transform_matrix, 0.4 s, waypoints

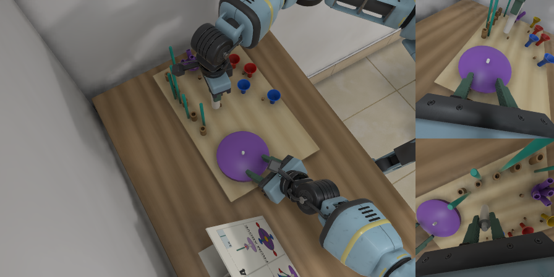R 603 -372 112, 1 0 -100, 4 -100 0, 22. L 560 -156 50, 32 -70 -64, -91 -42 0, 50. Base. Camera 738 106 973, -8 -38 -92, -94 33 -6
right matrix: 0.999 0.036 0.009 0.603 0.036 -0.999 -0.001 -0.372 0.009 0.002 -1.000 0.112; gripper: 0.022
left matrix: 0.267 -0.909 0.320 0.560 -0.585 -0.417 -0.696 -0.156 0.766 -0.002 -0.643 0.050; gripper: 0.050
base: 0.000 0.000 0.000

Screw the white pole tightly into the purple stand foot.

right matrix: 0.944 0.330 0.008 0.595 0.330 -0.944 -0.001 -0.265 0.007 0.004 -1.000 0.138; gripper: 0.018
left matrix: 0.266 -0.910 0.319 0.560 -0.586 -0.415 -0.696 -0.156 0.766 -0.001 -0.643 0.034
